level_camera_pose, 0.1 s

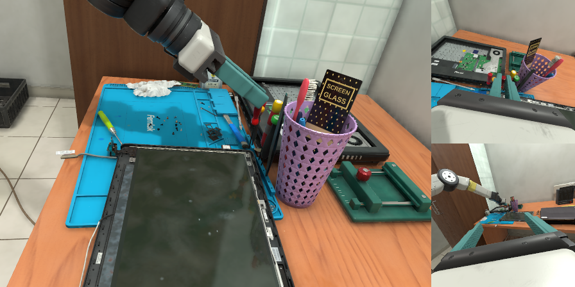R -541 86 94, 83 7 55, 55 -1 -84, 110. L 93 217 494, 82 57 7, 8 0 -100, 11. Camera 343, 6 54 84, 99 -12 0
R365522273583507555555499416110 L523554373582557507508500400011

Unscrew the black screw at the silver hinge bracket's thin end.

R365522274 L523554374580557483479500402000
